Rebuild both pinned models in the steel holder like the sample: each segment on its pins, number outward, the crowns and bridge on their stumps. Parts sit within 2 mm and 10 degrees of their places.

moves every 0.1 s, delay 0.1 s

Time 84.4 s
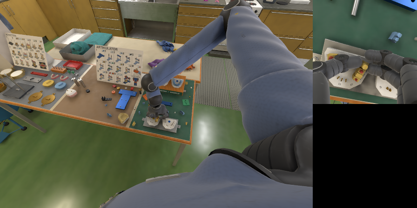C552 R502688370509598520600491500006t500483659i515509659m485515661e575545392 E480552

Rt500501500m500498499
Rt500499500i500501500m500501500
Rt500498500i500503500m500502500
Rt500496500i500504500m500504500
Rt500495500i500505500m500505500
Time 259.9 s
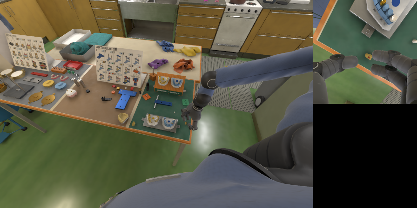C552 R550688356490599501471496595024t500476659i515522661m485523660e654555349 E480552

R495515503
R499511499
R499504499
R499500499
hold
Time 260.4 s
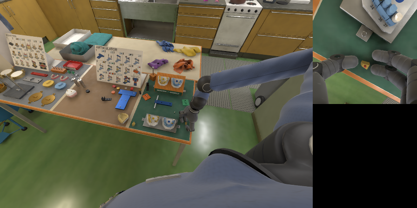C552 R548695358489599501470496595024t500476659i515522661m485523660e653559350 E480552

Rt500506500i500495500m500495500
hold
Rt500506500i500494500m500495500
Ri500494500m500495500
Rt500503500i500494500m500495500
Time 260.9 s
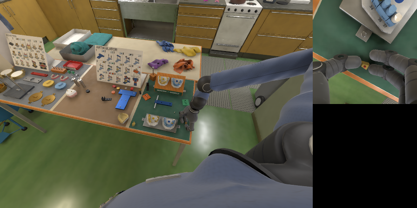C552 R548695358489599501470496595011t500483659i515516661m485517660e653559350 E480552

Rt500503500i500494500m500495500
Rt500498499i500494499m500500499
Rt500498499i500494499
Rt500502498i500500499m500497498
Rt500505498i500500499m500496499
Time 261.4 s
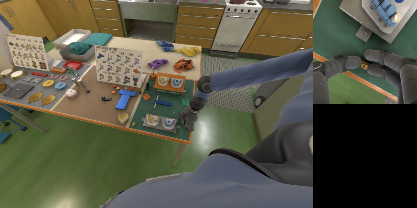C552 R548695358489599501470496595007t500482658i515508660m485515660e653559350 E480552

hold
hold
R499488499t500503499m500495498
R499476499500499500500
R496465498500494500500
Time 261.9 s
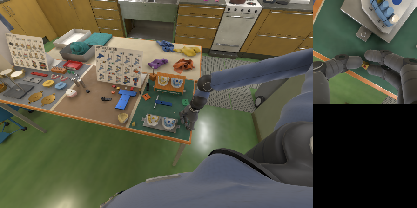C552 R548690358489599501470496595006t500484659i515509659m485515660e654557348 E480552

R491461498500488500500
R484471498500479499500e491488511
R477484498500469499500e480491522
R472494498500462499500e473495528
R471498497500459500500e470498529
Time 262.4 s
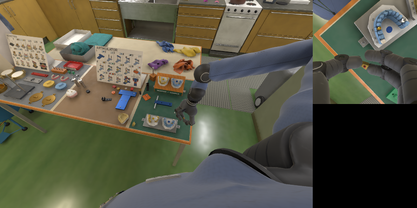C552 R539679357490599497430496572006t500484659i515509659m485515660e646554357 E480552

R470499497500458500500e467497530
R471499496500458500500
R471497497500458500500
R471499498500457500500e461496528
R471499499500457500500e459495527
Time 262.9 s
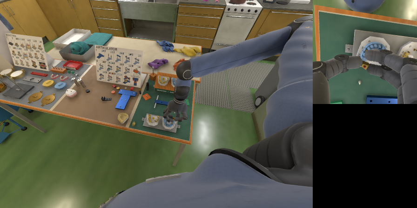C552 R524677356496599490400496499006t500484659i515509659m485515660e625550373 E480552

R471499499500458500500e457494525
R472498499500458500500
R472498499501458500500
R472499499501458500500
R471499500500458500500
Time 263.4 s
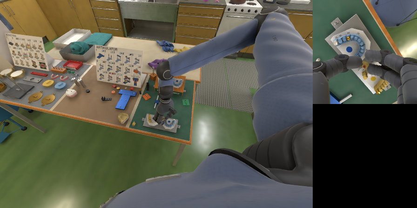C552 R509678356504599490431496427006t500484659i515509659m485515660e600548386 E480552

R471499501500458500500
R472499501501459501500e456489512
R474499501501463501500
R478499500500469500500
R486505499500479500500
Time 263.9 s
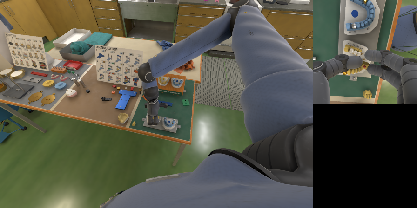C552 R495678357510599495496495400006t500484659i515509659m485515660e577545392 E480552

R493510500501489500500
R498508499
R499502499
hold
hold
R499504499500500500500
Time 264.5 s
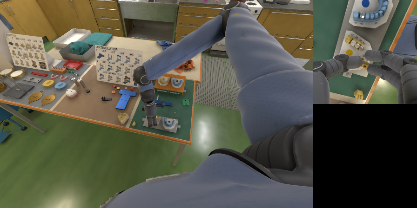C552 R493681358511599497506496400006t500484659i515509659m485515660e574547393 E480552

R499509500
R500511500
R500510500
R499507499
R499504499
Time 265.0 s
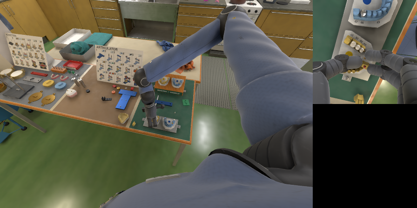C552 R494686358511599496506495400006t500484659i515509659m485515660e573551393 E480552

R499501499
R498500499
hold
hold
R499499499
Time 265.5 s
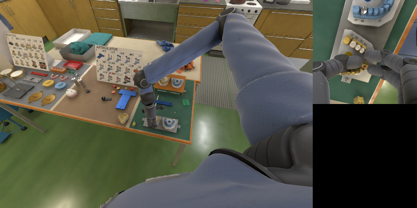C552 R493687358511599496506496400006t500484659i515509659m485515660e573551393 E480552

R500499499e500498500
hold
R500499498
R500499499
R500501499
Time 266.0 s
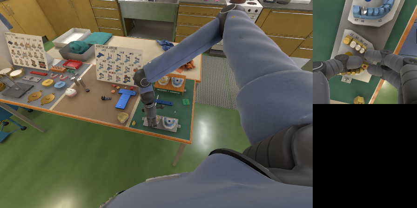C552 R493686358510599496506496400006t500484659i515509659m485515660e572549393 E480552

R499502499
R499502498
hold
R500500499
hold
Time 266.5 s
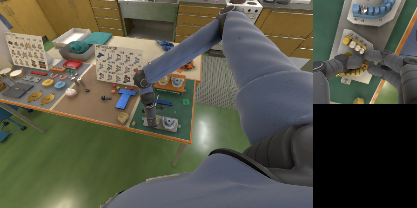C552 R493687358510599496506496400006t500484659i515509659m485515660e572550393 E480552

hold
Rt500502499m500496498
Rt500501500m500499499
Rt500499500i500501500m500501500
Rt500498500i500503500m500502500
Rt500496500i500504500m500504500
Rt500495500i500505500m500505500
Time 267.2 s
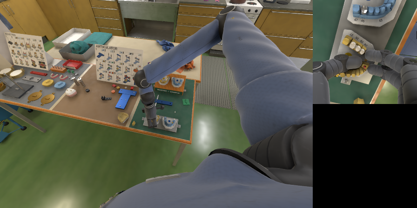C552 R493687358510599496506496400009t500482659i515510659m485517660e572550393 E480552

Rt500497500i500508501
Ri500507501
hold
hold
R499497499i500501500
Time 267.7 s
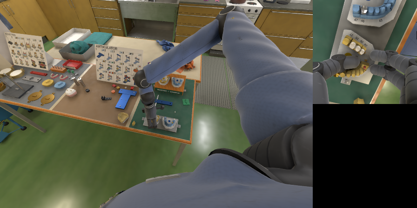C552 R493687358510599496506496400019t500478659i515519660m485521660e572550393 E480552

R499491499500499499500
R501485499500497500500t500502500m500499500
R508482502500490501500t500503499i500498499m500498499
R517482506500481501500t500501500i500499500m500497500
R525486510500471501500t500501499i500499499m500498499e531484493
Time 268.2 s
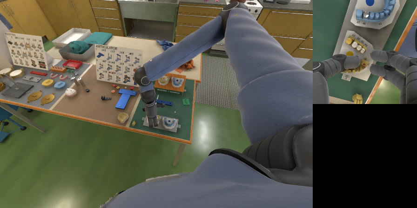C552 R496681360510599498517496402017t500480658i515519660m485520660e578544392 E480552

R531490512501463502500t500502499i500498499m500498499e539486490
R532493512500462503500t500500501i500500501m500499500e545490488
R531495512500462503500t500499501i500500501e546493486
R529499512500463502500m500500501e545497484
R529500511500464502500e545499482
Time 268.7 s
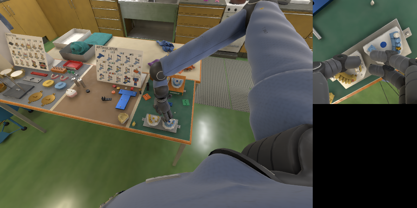C552 R512679366506600503576497435015t500481659i515518660m485518660e599540386 E480552

R528498512499464502500
R528498511499464502500
R528502510499464501500
R527503510499465501500e534500481
R526506510499467501500e530502482
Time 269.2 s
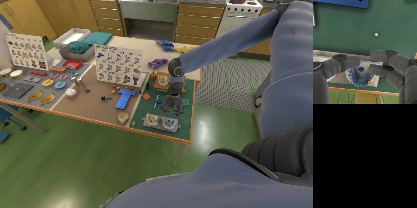C552 R527679373501600502600499497016t500480659i515518660m485518660e620538375 E480552

R520509507499474500500e527513485
R513509504499482500500e520519489
R506506501500491500500e512513493
hold
hold
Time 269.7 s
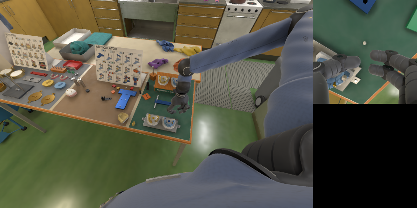C552 R535683376500600500595500532016t500480659i515518660m485518660e628543371 E480552

hold
R497505505e501512500
R495512513
R494517516
R493518515500501500500
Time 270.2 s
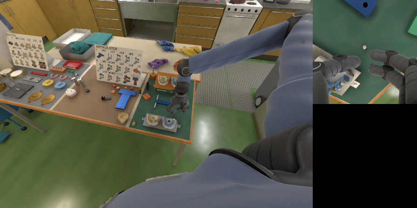C552 R534687380500600500595500532016t500480659i515518660m485518660e626548373 E480552

R494515508e497517502
R497511503e501514500
R500505499
hold
R499499499
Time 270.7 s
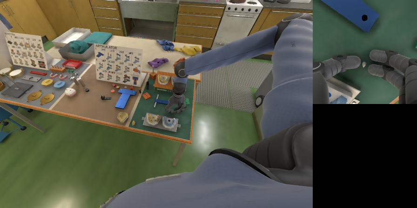C552 R532691384500600500595500531016t500480659i515518660m485518660e624550374 E480552

hold
Rt500504500i500496500m500496500
Rt500505500i500495500m500495500
Rt500505500i500495500m500495500
Rt500504500i500495500m500495500
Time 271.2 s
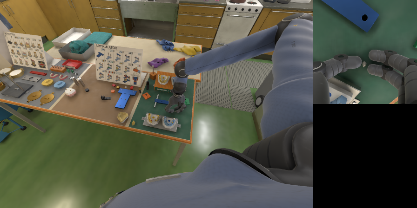C552 R532692384500600500595500531008t500484659i515515660m485515660e624550374 E480552

Rt500503500i500495500m500495500
Rt500504500i500495500m500495500
Rt500504500i500496500m500496500
Rt500500499i500500499m500499499
Ri500501500
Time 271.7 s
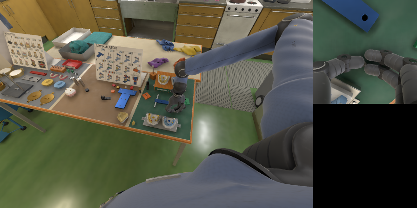C552 R532691384500600500595500531000t500488660i515508660m485510661e624550374 E480552

hold
Rt500501499
Rm500499500
hold
R499497499
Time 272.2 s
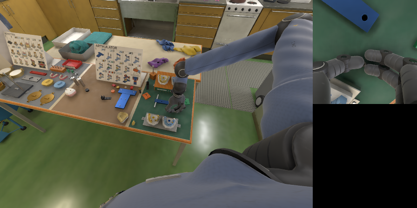C552 R532692384500600500595500531000t500487658i515509660m485510660e624550374 E480552

R498490498500502500500t500501500i500499500
R494482496500506500500
R485475490500517500500
R478472485500528500500
R472475482500534499500
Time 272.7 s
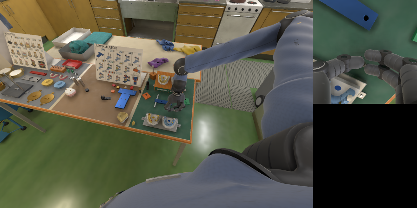C552 R528684381499600500599501513000t500487659i515508660m485510660e622547375 E480552

R470480481499536499500m500498499
R470485481499537500500
R470490480499537500500
R470494480499537500500
R469497479499537500500
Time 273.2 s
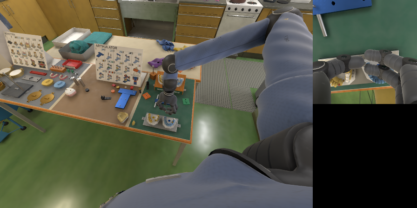C552 R512675371500600500585500447000t500487659i515508660m485510660e609549382 E480552

R469498479500537500500e469506513
R469498479500536500500e467505513
R472499480499533500500e470506511
R476500483499529500500
R482502488499521500500
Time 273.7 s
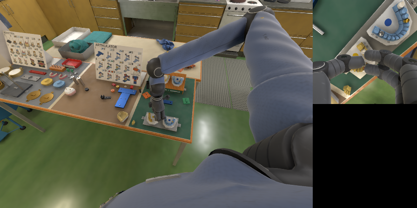C552 R497673361500600500534501406000t500487659i515508660m485510660e591549389 E480552

R490510492499512500500
R495509496500505500500
R498503498
hold
hold
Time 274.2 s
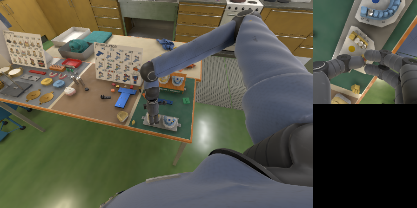C552 R493676358500600500519500402000t500487659i515508660m485510660e587552390 E480552

R500500499500501500500
R500503499
R500506499
R499505499
R499503499
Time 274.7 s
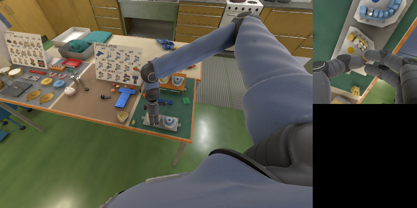C552 R493678358500600500518500402000t500487659i515508660m485510660e587554390 E480552

R499501499
R499501498
R499501498
R500502499
hold
